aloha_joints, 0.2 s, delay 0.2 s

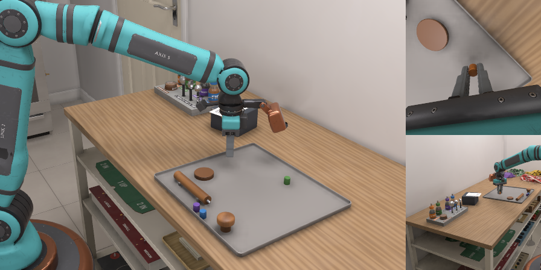R joints 13 9 103 0 68 7, 710 -156 53, 0 0 -100, 35 94 0, 16. Base. Camera 275 -1255 680, 28 86 -44, 95 -31 0
[0.235, 0.157, 1.792, 0.000, 1.186, 0.124, 0.14, 0.000, 0.000, 0.000]

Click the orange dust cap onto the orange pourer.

[0.032, 0.126, 1.761, -0.001, 1.249, 0.320, 0.07, 0.000, 0.000, 0.000]
